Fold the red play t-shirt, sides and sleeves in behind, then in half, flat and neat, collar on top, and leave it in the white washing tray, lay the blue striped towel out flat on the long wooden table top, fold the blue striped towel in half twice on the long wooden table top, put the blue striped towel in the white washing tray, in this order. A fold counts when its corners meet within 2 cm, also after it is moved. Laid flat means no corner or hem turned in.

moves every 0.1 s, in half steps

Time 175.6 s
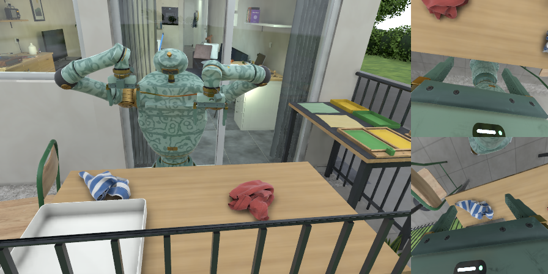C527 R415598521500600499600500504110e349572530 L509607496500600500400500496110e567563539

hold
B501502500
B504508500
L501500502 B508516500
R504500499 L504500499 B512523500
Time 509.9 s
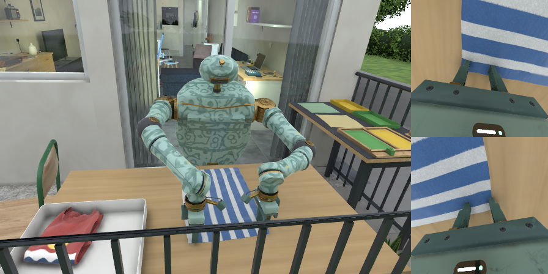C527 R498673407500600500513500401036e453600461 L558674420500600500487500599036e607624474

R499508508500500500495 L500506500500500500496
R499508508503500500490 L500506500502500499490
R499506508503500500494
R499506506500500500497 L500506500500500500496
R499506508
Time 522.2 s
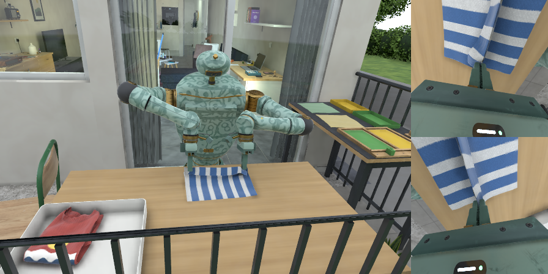C527 R490660487501597474511475404002e423580509 L551661494501597474489526596002e621616522

R499528518492500499500 L499528516492500499500
R499524513492500499500 L499526513493500500500
R500522510493500500500 L500522510494500499500
R500522510493500500500 L500520510494500499500e500526507
R500520507 L499518508494500499500e500524507
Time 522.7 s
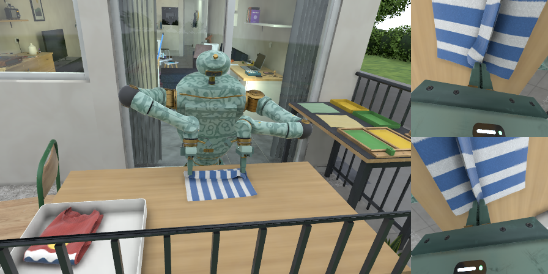C527 R490667491501595468511468406002e425583507 L551668497501595468489532594002e622622523

R500516507496500501500 L500516507496500501500e502518506
R499510506 L501512504497500500500
R500506503497500500500 L500506503
hold
hold
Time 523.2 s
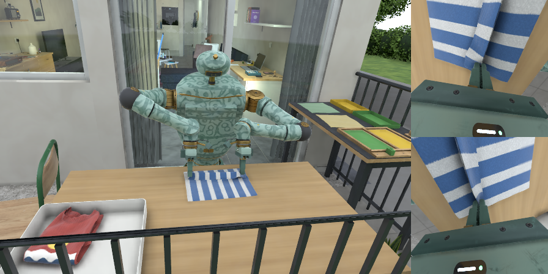C527 R490670492501594466511466407002e426585506 L551670498502594466489534593002e622624524

hold
hold
hold
R500496503502500499510 L500498503500500500510
R499496506503500500512 L499498506501500502512
R499496508503500500500 L500496510503500500500
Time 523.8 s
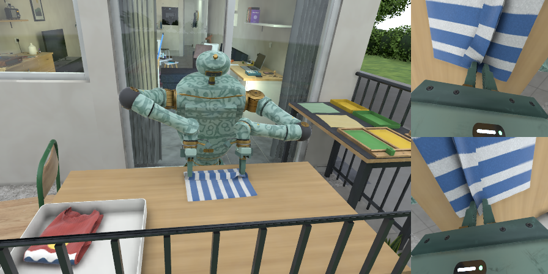C527 R490670492501594467511467406014e425585506 L551670499501594467489533594014e622624524

R498494511504500499507 L500496510504500499508
R498494511506500501500 L498494511506500501500
R498494511506500501508 L498494511507500500507
R501492512508500501500 L500492510508500501500
R498490511510500500508 L498488511510500500508
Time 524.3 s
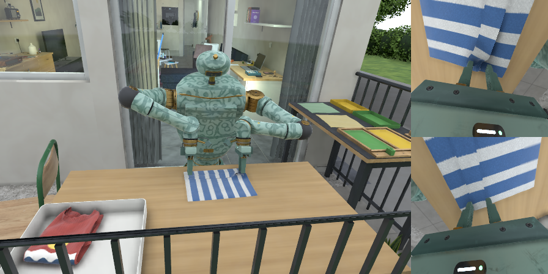C527 R490668495501596472511472405029e424584507 L551669501501596472489528595029e622622524

R500486510513500501500 L498486511513500501500
R500484510516500501507 L498484511516500501508
R499482508516500501500 L500482507516500501500
R498480507516500501500e495488506 L500480507516500501500
R498478504516500501500e495486506 L499478506514500499500
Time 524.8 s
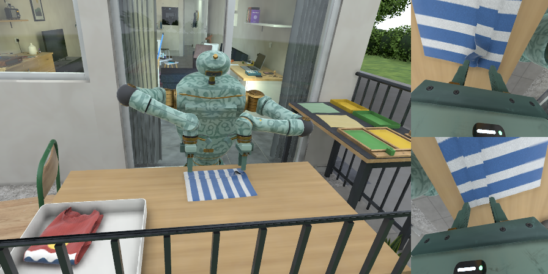C527 R489663497500599486511486402044e423582508 L550664504500599487489513598045e622617522

R500474503514500499504 L500474503514500499503
R500472500514500499500 L499472498516500501500
R502472499514500499500 L500472497514500502500
R500474497513500501500 L500476497511500502500
R500480497508500501500 L502480499507500500500
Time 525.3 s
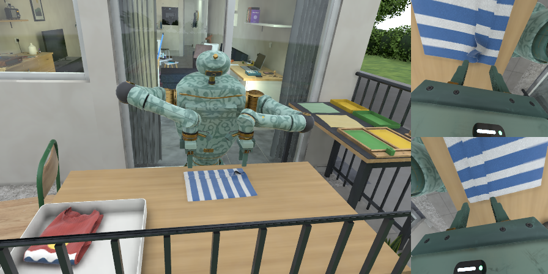C527 R489657497500600499512499401048e422579510 L550657503499600499489501599048e621611521

L500488500504500499500
R501496502 L498496501503500500503
hold
hold
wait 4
L503500500
